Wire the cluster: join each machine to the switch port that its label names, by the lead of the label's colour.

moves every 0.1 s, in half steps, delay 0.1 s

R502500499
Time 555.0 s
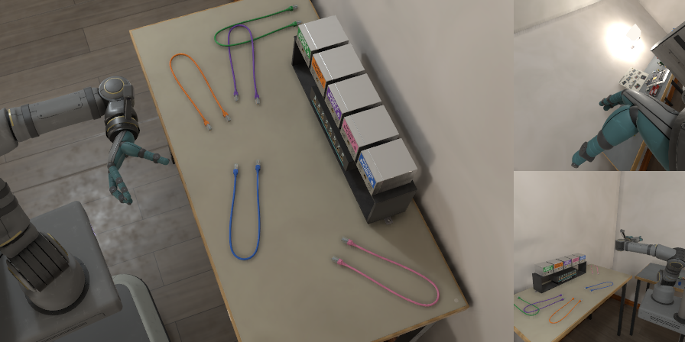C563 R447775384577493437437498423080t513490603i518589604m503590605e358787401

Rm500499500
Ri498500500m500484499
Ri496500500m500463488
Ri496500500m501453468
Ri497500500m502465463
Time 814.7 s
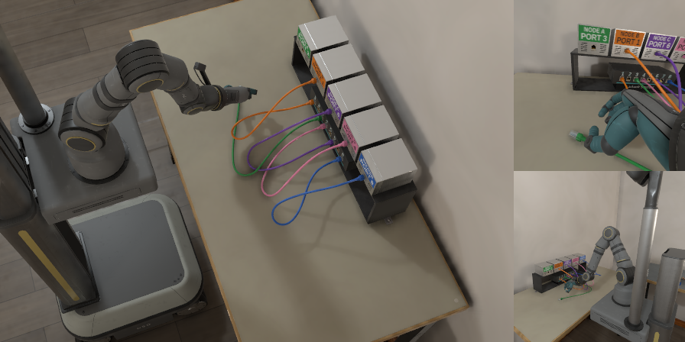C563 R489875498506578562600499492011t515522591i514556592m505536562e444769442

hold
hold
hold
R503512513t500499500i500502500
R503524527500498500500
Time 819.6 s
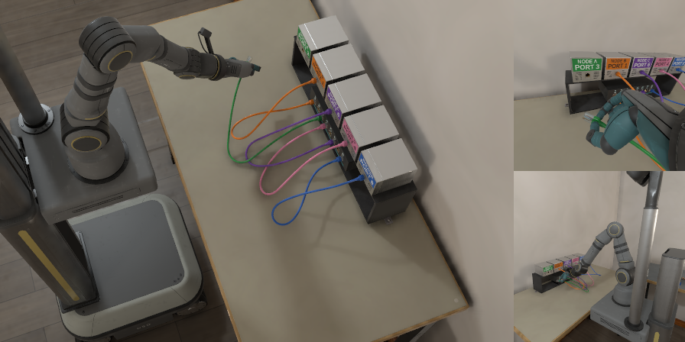C563 R496849506530574561591498458002t516528591i515549592m505537553e423758449

R576436508512580492500
R587480514509578492500
R584520519509562492500t502527477
R574544517508536491500
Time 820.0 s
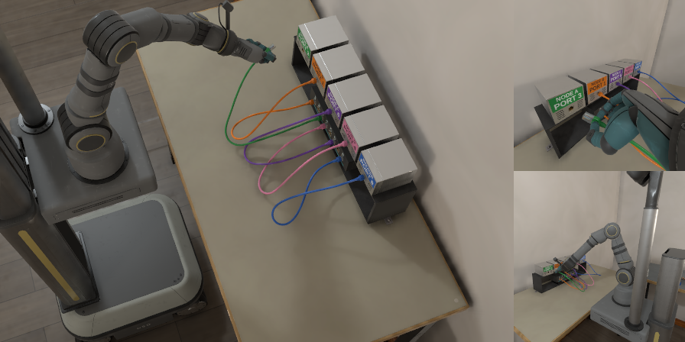C563 R511843508558568546563499422002t516528591i515549592m505537553e432763456

R557544514505512490500
R545538511505500490500
R534528508505496493500
R525520507503496495500
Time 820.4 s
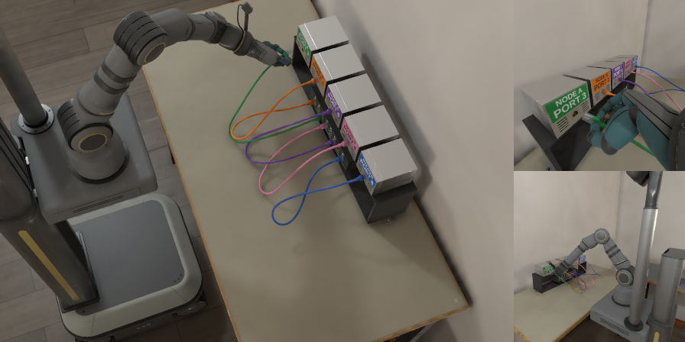C563 R520850511563563545559498419002t516528591i515549592m505537553e441771462

R517512504503496497500
hold
hold
hold
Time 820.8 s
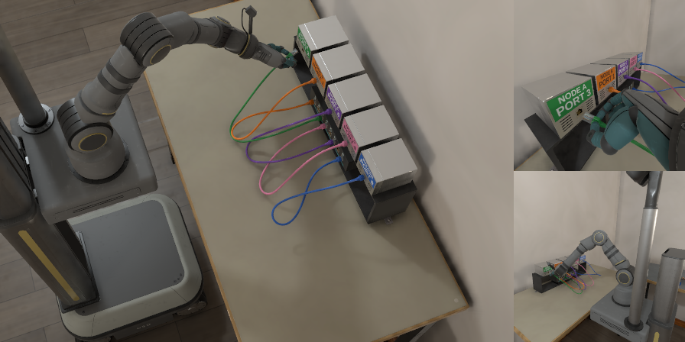C563 R522851512563562546560498420002t516528591i515549592m505537553e442772462

R506498500496500495500e507506499
R511496504493500492500
R515498505
R515498505
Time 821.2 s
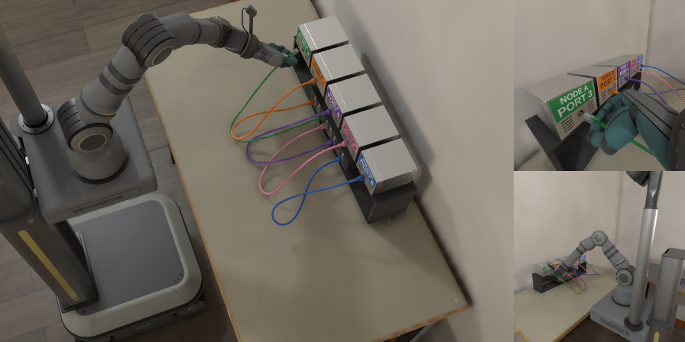C563 R524851512565561545560494420002t516528591i515549592m505537553e444774463

R513498502
R511498504
hold
hold
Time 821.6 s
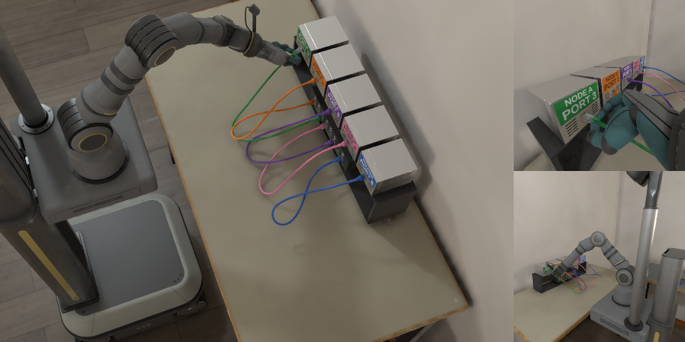C563 R526851513565561545560494420002t516528591i515549592m505537553e444775463

R502500499
Rt501527477i506473474
hold
hold
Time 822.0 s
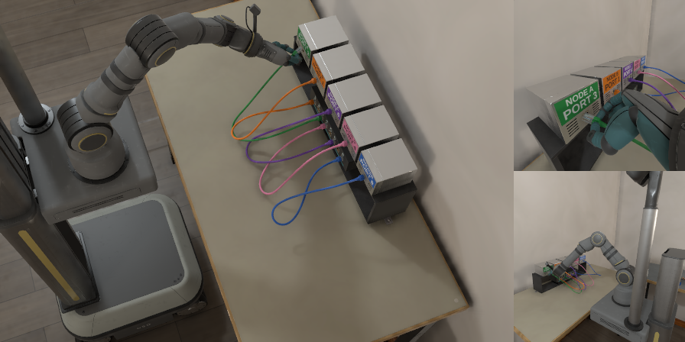C563 R526851513565561545560494420001t514529591i516549593m505537553e445775463

hold
R502498499
R503498500
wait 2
R502500499
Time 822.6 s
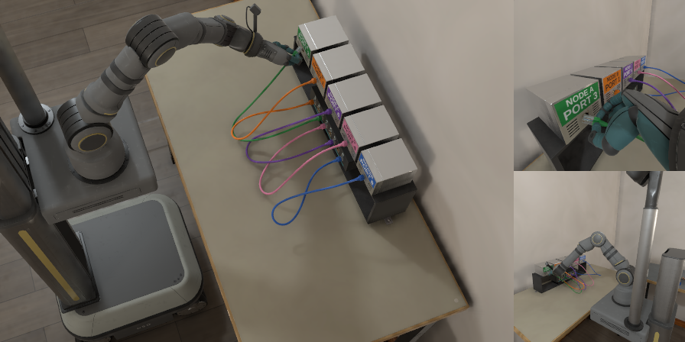C563 R526851513565561545560494420001t514529591i516549593m505537553e445775463

hold
R500502497
R502502496t503526478i506472472
R503504495
R503506495
R503506495
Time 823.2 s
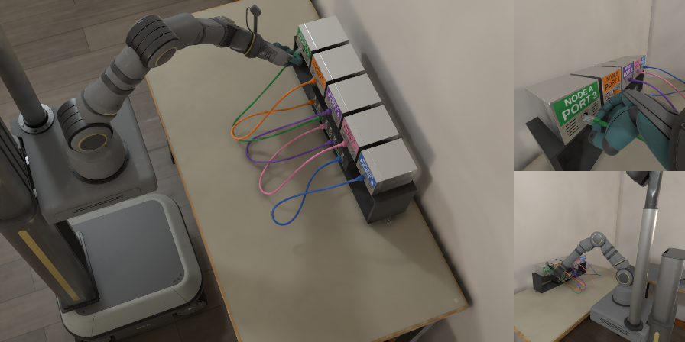C563 R526851513565561545560494420001t514529591i516549593m505537553e445775463

R503504495
R503502492
R506500489
R505500490500500500500
